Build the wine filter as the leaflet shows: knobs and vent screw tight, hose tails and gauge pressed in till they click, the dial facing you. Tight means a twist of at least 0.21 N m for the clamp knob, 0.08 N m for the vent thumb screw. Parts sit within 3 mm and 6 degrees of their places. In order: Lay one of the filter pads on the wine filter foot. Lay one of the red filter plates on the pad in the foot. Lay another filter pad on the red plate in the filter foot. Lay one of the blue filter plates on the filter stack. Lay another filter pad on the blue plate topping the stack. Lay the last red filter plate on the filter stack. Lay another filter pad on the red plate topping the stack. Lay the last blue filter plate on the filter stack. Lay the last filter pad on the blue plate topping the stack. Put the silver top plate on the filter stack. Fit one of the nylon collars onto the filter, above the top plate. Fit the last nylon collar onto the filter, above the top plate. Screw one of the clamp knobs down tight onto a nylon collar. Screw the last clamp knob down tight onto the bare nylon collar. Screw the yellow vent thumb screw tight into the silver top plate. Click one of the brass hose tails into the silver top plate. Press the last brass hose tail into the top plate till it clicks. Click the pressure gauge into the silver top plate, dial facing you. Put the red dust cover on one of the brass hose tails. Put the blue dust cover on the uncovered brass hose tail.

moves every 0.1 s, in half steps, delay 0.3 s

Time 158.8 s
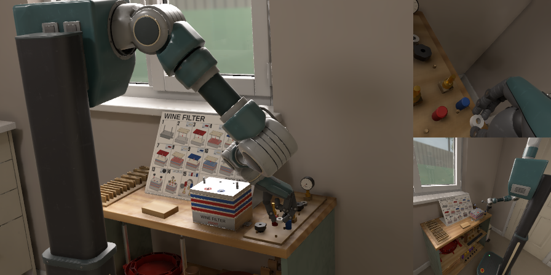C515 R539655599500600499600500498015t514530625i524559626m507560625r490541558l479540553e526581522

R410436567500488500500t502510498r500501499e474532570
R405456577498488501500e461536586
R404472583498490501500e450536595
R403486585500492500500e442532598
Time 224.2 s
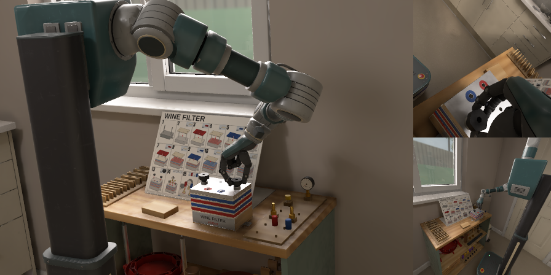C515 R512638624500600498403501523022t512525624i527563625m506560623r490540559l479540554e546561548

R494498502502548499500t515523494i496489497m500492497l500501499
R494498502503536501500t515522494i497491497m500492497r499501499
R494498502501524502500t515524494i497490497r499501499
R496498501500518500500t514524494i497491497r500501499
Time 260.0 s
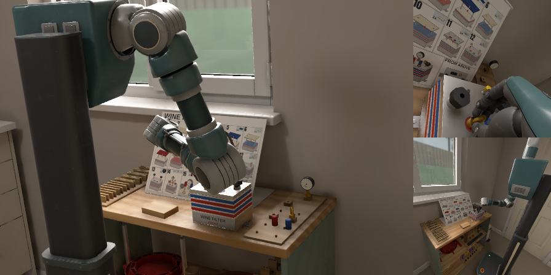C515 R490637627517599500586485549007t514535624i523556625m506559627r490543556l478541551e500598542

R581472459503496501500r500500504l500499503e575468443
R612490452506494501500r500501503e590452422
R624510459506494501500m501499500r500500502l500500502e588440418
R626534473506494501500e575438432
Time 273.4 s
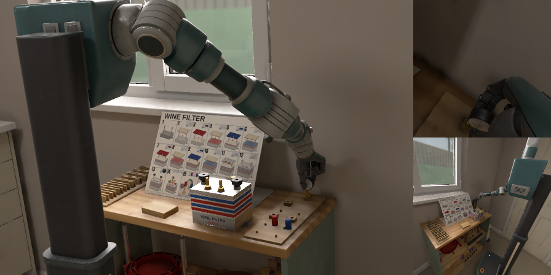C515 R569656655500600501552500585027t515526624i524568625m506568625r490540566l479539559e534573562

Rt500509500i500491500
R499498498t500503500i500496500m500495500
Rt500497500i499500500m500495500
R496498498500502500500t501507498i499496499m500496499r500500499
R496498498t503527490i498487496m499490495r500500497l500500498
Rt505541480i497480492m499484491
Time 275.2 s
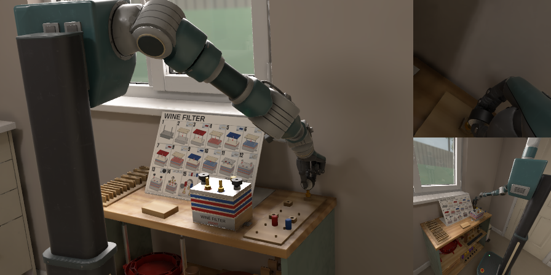C515 R569655655499600501552500585012t515534624i523561625m506561625r490541557l478541552e534573562

R482462495r500501499e517488479
R453462487t502526489m499487494e515494461
R422460480t502528488i497486495
R399450478t503530487i497485494m499486493r499501500
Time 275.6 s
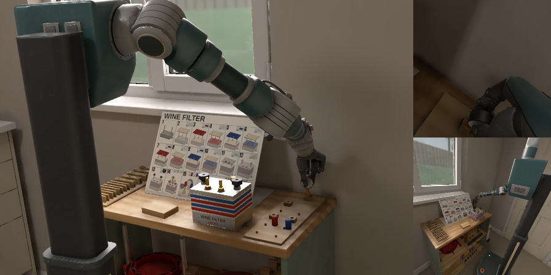C515 R569653655499600501552500585012t514533624i524560625m507562625r490542556l478542551e535572561

R386440479t503530486i497484493m499485492
R381436483500500500500
R380438485t503531486m499485493
R380440485t504533484i497483493m498484492
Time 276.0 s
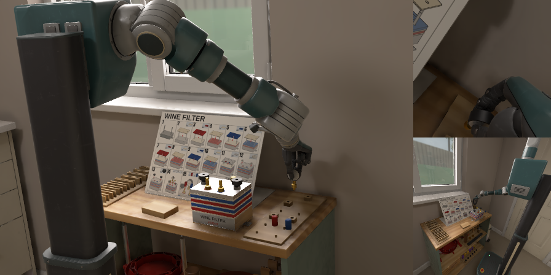C515 R555644651499600501552500585012t514534624i523560625m507562625r490543556l478542551e538572550

R376448483t504535483i497482493e488512500
R371462475t504534483
R378476470
R393488468
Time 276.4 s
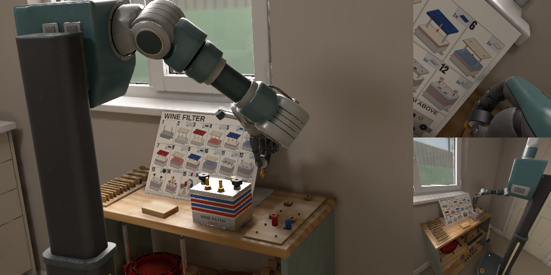C515 R530631648500600501552499585012t514533624i523560625m507561625r490543556l478542551e537574545

R420502473t504532485
R454514485
R478518493
Rt504530486i498483493m500485493
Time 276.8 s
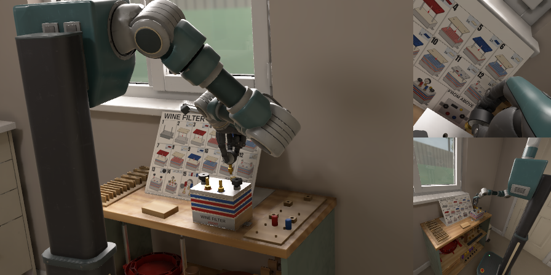C515 R505626641499600501552500585012t514534624i523560626m505561625r490543556l478542551e531579546

R497502499501500502500
Rt503529487m500486494
hold
R497500499500502500500
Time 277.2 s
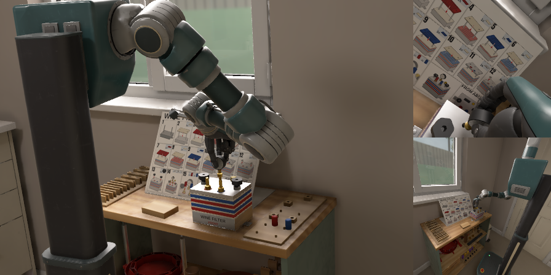C515 R499628639499600500552500586012t514534624i523560626m505561625r490543556l478542551e528582545

R498502501500504500500t503528488i498484494
R497504502499508498500
R497506502499508498500t503527489m500486494
R497508502502506499500i497485494m500487494
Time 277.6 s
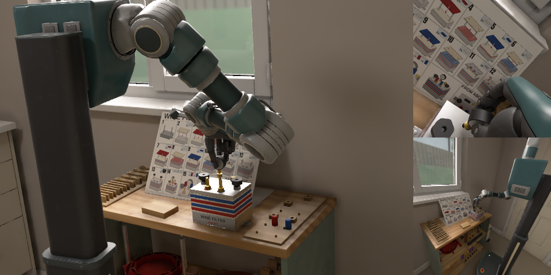C515 R499628639498600501552500585012t514534624i523560626m506562625r490543556l478542551e528582545

R498510501
R499508498t503525490i497487495
R496508498m499488495
R497498499t503526489i497486494m499487494
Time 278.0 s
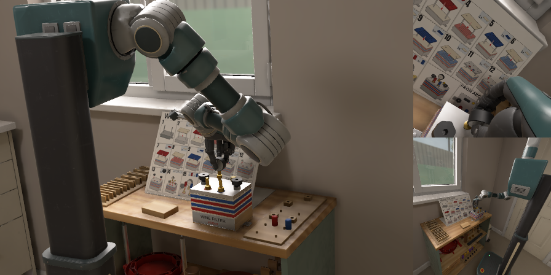C515 R499630640499600501556500583012t514533624i525559625m507562625r490543556l478542551e526584546

Rt503527489
hold
hold
hold
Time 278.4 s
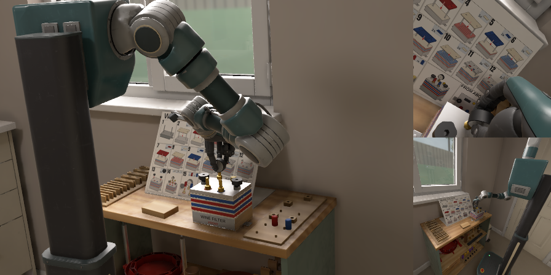C515 R499631640499600501557499582012t514533624i524559625m507562625r490543556l478542551e526584546

hold
Rt504529488i497485494m498486494
R498498497t505530486i496484493m498485493
R498496497t505531486
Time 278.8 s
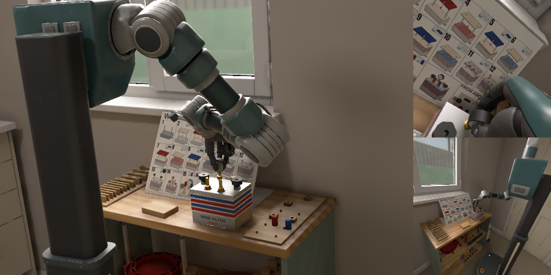C515 R499631640499600501557499582012t514533624i524559625m507562625r490543556l478542551e526584546

R497492499i497483493
R497490499t505533484i498481492m500485492
R497490499t505534483m500484492
Rt504534484
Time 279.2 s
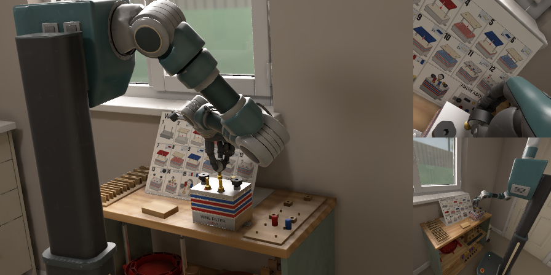C515 R499630640499600501557499582012t515534624i522560625m505561625r490543556l478542551e526584546

R497496499
hold
Rt504532485i497482492m499486493
Rt503530487i497483493m499486494
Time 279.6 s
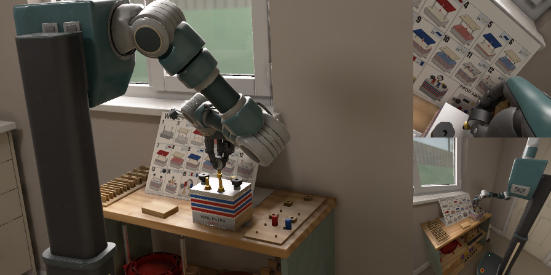C515 R499629640499600501557499582012t515534624i523560625m507561625r490543556l478542551e526584546

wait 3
R497500499t503529488m498487494
Rt503528488i498484493
hold
hold
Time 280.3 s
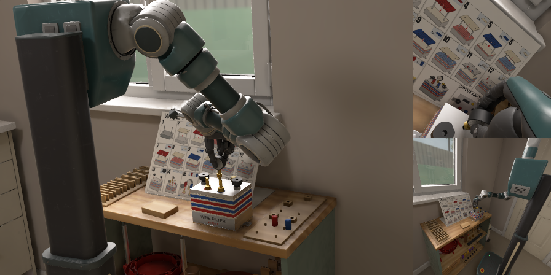C515 R499629640499600501557499582012t515533624i522560625m507561625r490543556l478542551e526584546

R499500498497498499500t503532485i498482492m500486493
R499502498495496496500t504533484i498481492m500485492
R500506500495496496500t504534483
R498508501t504535483i499480491m499484492
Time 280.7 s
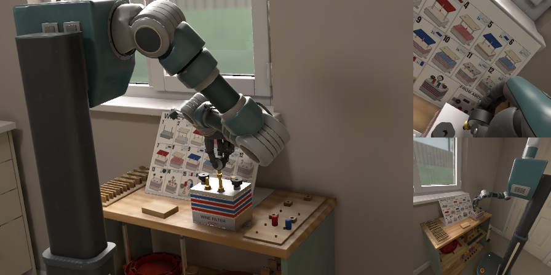C515 R499629640499600501557499582012t515533624i522560625m505561625r490543556l478542551e526584546

R497510499
R496510498
R497508499t503534484i495482493m499484493
R497508499t503532485i495484493m499486493
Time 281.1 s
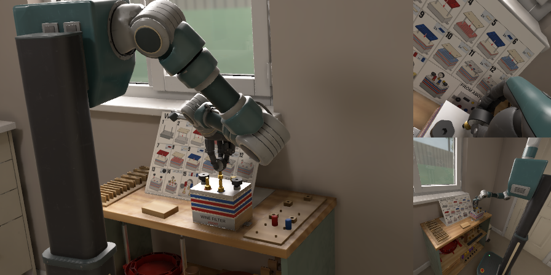C515 R500630640501600498555501584012t515534624i523560625m506561625r490543556l478542551e526584547

R497506499t503530487i495485494m499486494
Rt504528488m499487494
Rt504527488i496485494
Rt503527489m500488494
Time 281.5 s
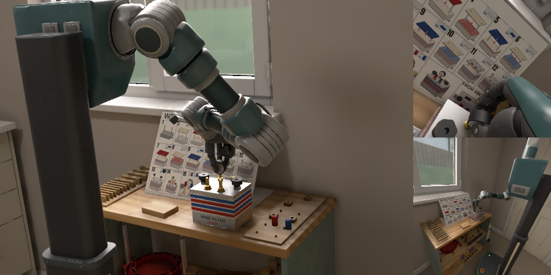C515 R499632640501600498555501584012t514533624i525559625m506561625r490543556l478542551e526584547

hold
R497500499499502498500t504530487i498483493m499487494
R496504498499506498500
R498508497500508500500t504531486m499486494
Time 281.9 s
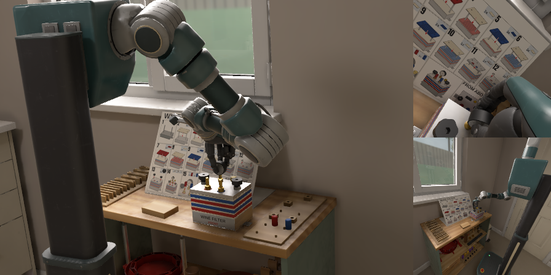C515 R499633640501600498555501584012t514533624i523560625m506561625r490543556l478542551e525584547

R498514497
R497520495i497483493m499486493
R497526495t505532486
R498528494
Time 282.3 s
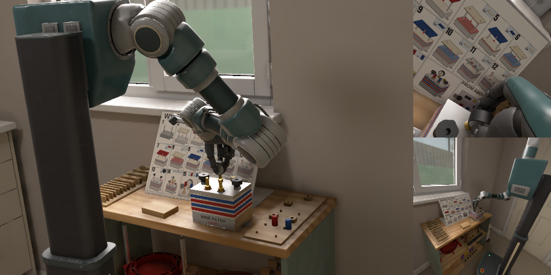C515 R499633640501600498558501582012t514533624i523560625m506561625r490543556l478542551e524585547

Rt506535483i497482493m500484492
R498520494t506537481i497481492m500482492
R499512496t506538480m499482491
R498504497i498480491
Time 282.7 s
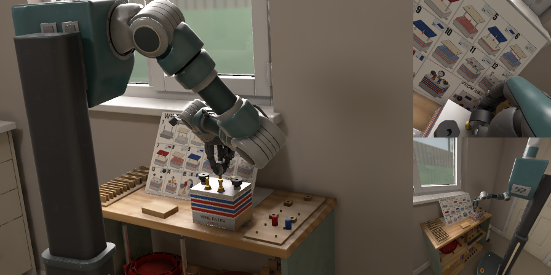C515 R499634640501600500558500581012t514534624i523559625m505561624r490543556l478542551e524585547

R499496498
R499494498
hold
Rt506536482i498481492m500483492
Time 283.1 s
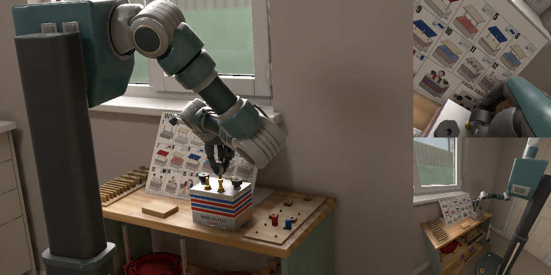C515 R499633640501600499558501582012t513534624i522560625m506561624r490543556l478542551e524585547

Rt506535483i498482493
Rt505534484
Rt502518494i498491497m499491497
R497494499t499500500i499500500m499500500
R497492499t499499500i499501500m499501500
Rt500499499i500501499m500501499
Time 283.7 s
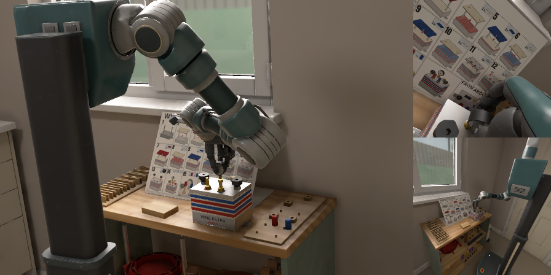C515 R499633640501600498558501581012t514534624i524560625m506561625r490543556l478542551e524585547

R498494497t500499499i500502499m500502499
Rt500498500i500502500m500502500
R497486499t501495500i500506500m500505500r500498503l501498502
R497468499i500504500r500499503l501498503e512490507
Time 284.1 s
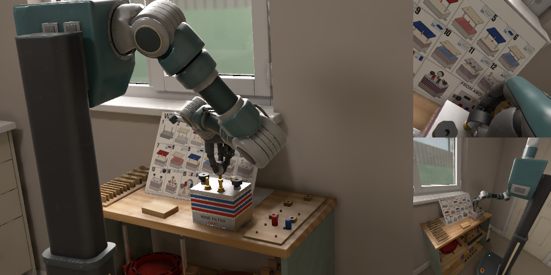C515 R499632640501600498558501581017t514531624i523562625m506563625r490543556l478542551e524585547

R511458491t501497500i500503500m501501500r500498507l501498505e524480496
R534462475l500499504
R565480457500498500500r500500504
R590504441503494501500r500500502l500500502
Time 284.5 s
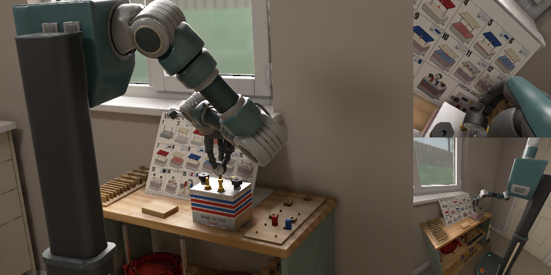C515 R500627640501600498558501581026t515526624i523567625m506568625r490542559l479540554e525584548

R599534432503494501500r500500502
R591560435503494501500m500501500l501500502e541440420
R577582439e526454437
R569594441500496500500
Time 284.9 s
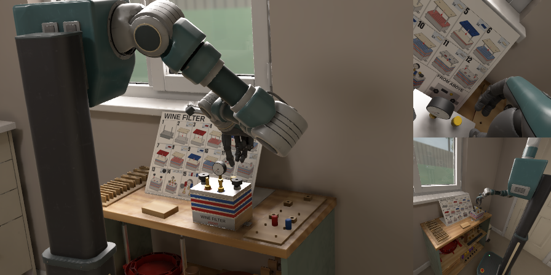C515 R515626630501600499556500583026t515526624i523567625m507567625r490541564l478539558e535576537

R557594445500496500500
R547586452
R530570466502498499500
R512552482
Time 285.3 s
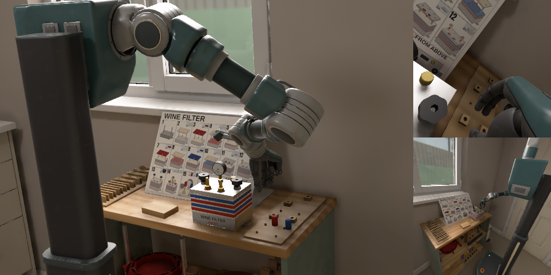C515 R532643618500600500553500585027t515526624i523567625m507568625r490541566l479539559e541566523

R501530494
R497512499500500500500
hold
hold
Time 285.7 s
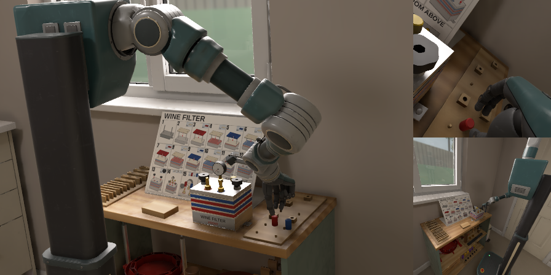C515 R538657612500600500552500585027t515526624i523567625m507568625r490541566l479539559e538568519

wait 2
R496504498t500501500i500499500m500498500
R494510499t501504500
R493518497t502519495i499491498m499491497r500500498l500501498
R496520498t500502500i500499500m500499500r500500501l500500501
R496518498498500501500t501513496i499493498m500493498r500500499l500500499
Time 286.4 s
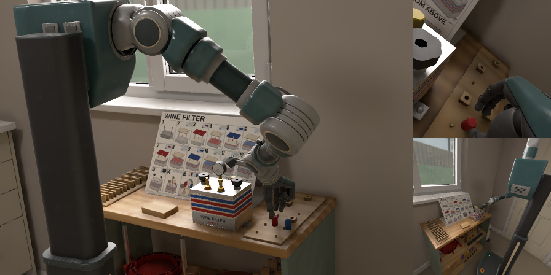C515 R538658612500600500552500585026t515526624i523567625m507567625r490541566l479539559e537569520

R497514499t499490503i501504501m500504502r500500501l500500501
R497506499500500500500
R497502499t500489503i501505502m500505502
Rt500497501i500501501
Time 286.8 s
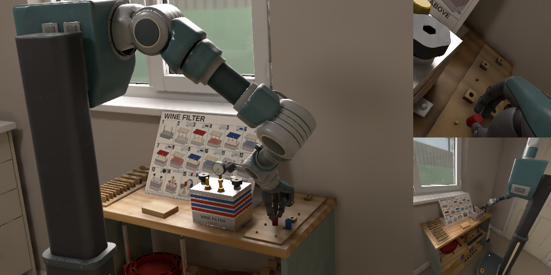C515 R537662611499600500552501585013t515535622i523563624m506562624r490541565l479539559e536571520

Rt500501500
Rt500502499
hold
Rt500507500i500493500m500494500
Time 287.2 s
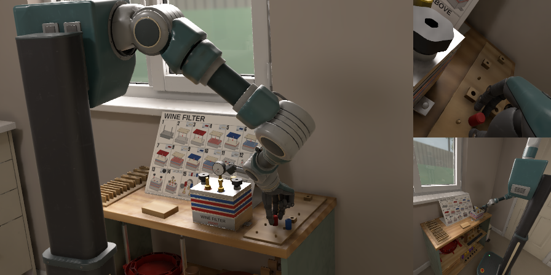C515 R537663612499600500552501585025t515526625i524566626m506566626r490541566l478539559e535572521

R499498498500498500500t500505500
Rt500505500i500492499m500494499
Rt500505499i500493499m500494499
Rt500501500i500498500m500494500
Rt500502500i500498500m500499500
Rt501507498i499497499m500499499r500500499l501500499
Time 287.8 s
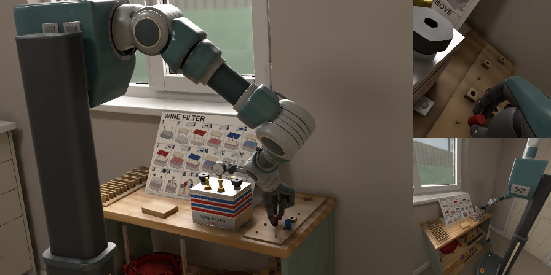C515 R538663612499600500552501586013t515532625i524560626m506560626r490541566l478539559e536572521

Rt501507498m500500499r500500497l501500497
R497500499500502500500t501507498i499496499m500497499
Ri499495499r500500497
Rr500501497l500501498
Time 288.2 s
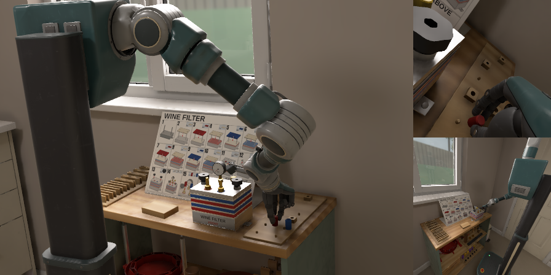C515 R538663612499600500552501586011t515532625i524558626m506558626r490541566l479539559e536572521

Rt500506499
hold
R496488498
R493472500r500500499l500500499
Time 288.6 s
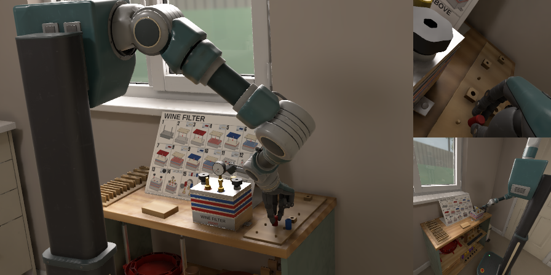C515 R538663612499600500552501585009t515534624i524557626m507558626r490541562l479540556e535572521

R483448499502502499500i499496498
R466424499502506499500t501507498e520468487
R451402501500510500500m500497498
R441388508500512500500t501508498r500501499
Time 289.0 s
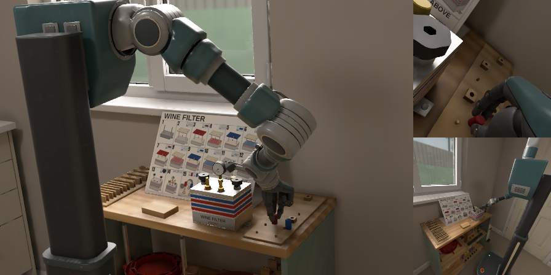C515 R537661612499600500552501585009t515534625i524557626m507558626r490541560l479540555e536571520

R428390514498514501500i499495499l500500499
R416400524498516501500
R400422537498516501500t500507498r500500499
R385448547500516500500e442586576
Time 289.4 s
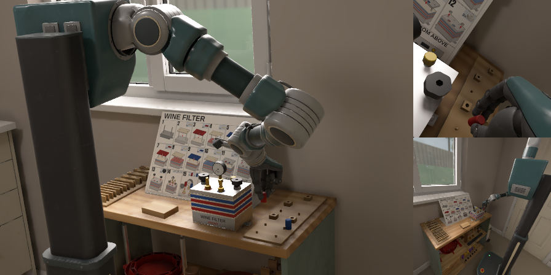C515 R528641612499600500558500582008t515534625i524557626m507557625r490542560l478540554e540565518

R382474549499514498500e429588585
R393490544499512498500e424574581
R420504531498510501500e439550557
R453516516
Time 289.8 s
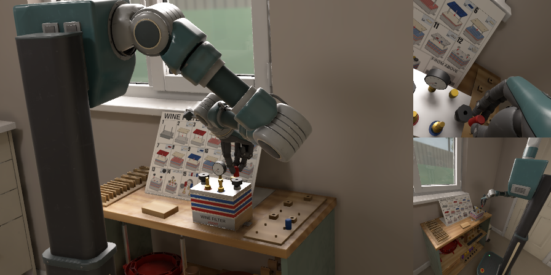C515 R508625619499600500567501575008t515534625i524557626m507558625r490542558l478540553e532577528

R482518505500502500500
R493510500
hold
hold
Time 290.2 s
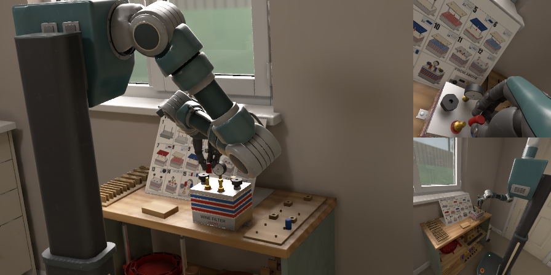C515 R491625626499600499572501570008t515534625i524557626m507558625r490542558l478540553e520589540

hold
R497500499
R498504501503502501500
R497508502504502502500t500506498m499498499l501501500
R497508502t500505499i500496499m499498500r500500501
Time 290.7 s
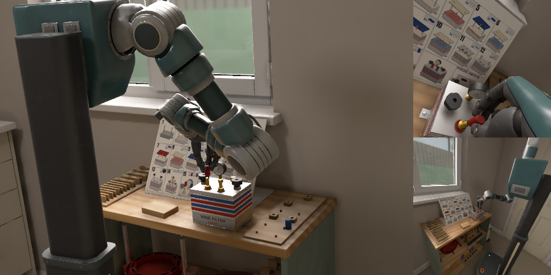C515 R491626626500600499572501570008t515534625i524557626m507558625r490542558l478540553e519589541

R497508502503500501500l501500501
R496510501
R496510498
R496512498
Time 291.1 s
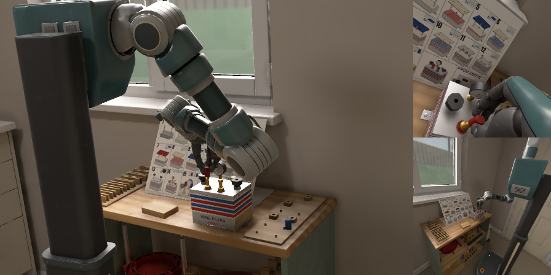C515 R490628627498600501572501569008t515534625i524557626m506558625r490542559l479541553e518590540

R499498498t500506498i499496498
hold
Rm500497498
hold
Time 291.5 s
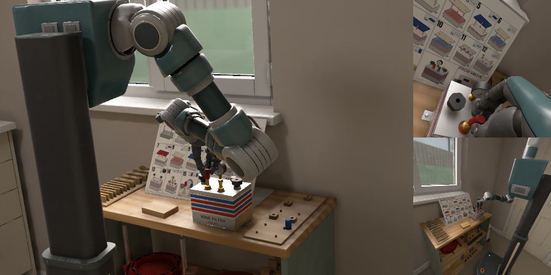C515 R490630627498600502572500569008t515534625i524556626m506558626r490542559l479541554e518590539

hold
hold
R496498498
R496496498
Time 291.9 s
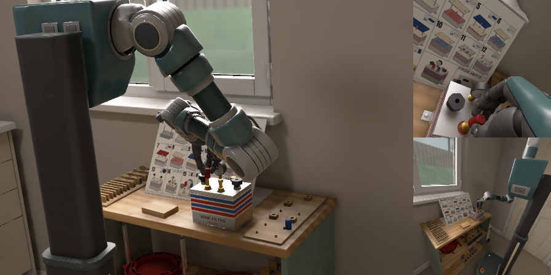C515 R490629627498600502573500569008t515534625i525556626m506558625r490542559l479541554e518590539

R497492499
R497490499
R497492499
hold
